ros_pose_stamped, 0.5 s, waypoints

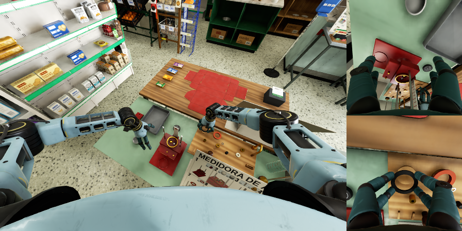R 502 -239 52, 0 0 -100, -40 -92 0, 38, tips 19 -27 131, 19 28 131, -19 28 131, -19 -27 131. L 397 137 160, -2 -25 -97, 100 -6 0, 112, tips 19 66 131, 19 -66 131, -19 -66 131, -19 66 131. Base. Camera 125 -2 800, 55 -1 -84, -2 -100 0
right_pose: {position: {x: 0.5020, y: -0.2391, z: 0.0518}, orientation: {x: -0.979, y: 0.202, z: -0.001, w: 0.000}}
right_gripper: {position: 0.0383}
right_thumb: {thumb_x: 0.0187, thumb_y: -0.0267, thumb_z: 0.1306}
right_index: {index_x: 0.0186, index_y: 0.0279, index_z: 0.1309}
right_middle: {middle_x: -0.0186, middle_y: 0.0280, middle_z: 0.1309}
right_ring: {ring_x: -0.0186, ring_y: -0.0272, ring_z: 0.1311}
left_pose: {position: {x: 0.3971, y: 0.1374, z: 0.1602}, orientation: {x: 0.722, y: 0.680, z: -0.095, w: 0.087}}
left_gripper: {position: 0.1117}
left_thumb: {thumb_x: 0.0186, thumb_y: 0.0661, thumb_z: 0.1310}
left_index: {index_x: 0.0186, index_y: -0.0661, index_z: 0.1310}
left_middle: {middle_x: -0.0186, middle_y: -0.0661, middle_z: 0.1310}
left_ring: {ring_x: -0.0186, ring_y: 0.0661, ring_z: 0.1310}
base: {forward: 0.0000, left: 0.0000, turn_left: 0.000}

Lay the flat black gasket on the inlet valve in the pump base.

right_pose: {position: {x: 0.4886, y: -0.2020, z: 0.1200}, orientation: {x: -0.994, y: -0.110, z: -0.001, w: 0.003}}
right_gripper: {position: 0.0234}
right_thumb: {thumb_x: 0.0185, thumb_y: -0.0193, thumb_z: 0.1288}
right_index: {index_x: 0.0186, index_y: 0.0160, index_z: 0.1283}
right_middle: {middle_x: -0.0186, middle_y: 0.0162, middle_z: 0.1283}
right_ring: {ring_x: -0.0186, ring_y: -0.0155, ring_z: 0.1284}
left_pose: {position: {x: 0.3972, y: 0.1375, z: 0.1602}, orientation: {x: 0.722, y: 0.680, z: -0.094, w: 0.087}}
base: {forward: 0.0001, left: 0.0000, turn_left: 0.000}
